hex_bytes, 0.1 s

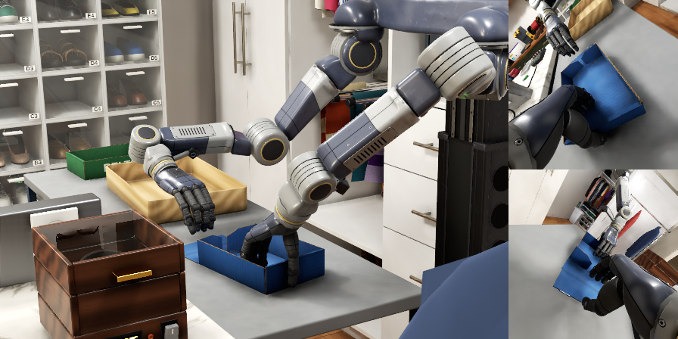R -128 565 1706, 23 93 -30, 58 -38 -72, 43, tips 15 18 124, 21 76 125, 4 76 125, -13 77 122, -28 78 109. L 30 589 1480, 2 100 -3, 66 -3 -75, 62, tips 15 -8 125, 20 -90 125, 4 -82 125, -13 -81 122, -27 -83 109. Base. Camera 1466, -1 25 97, 100 2 0

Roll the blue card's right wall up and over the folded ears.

8007E983B8008008008D3800800800800800800800800800800800800800800800800800800800800800632800800800800800800800800800800800800800800800800800800
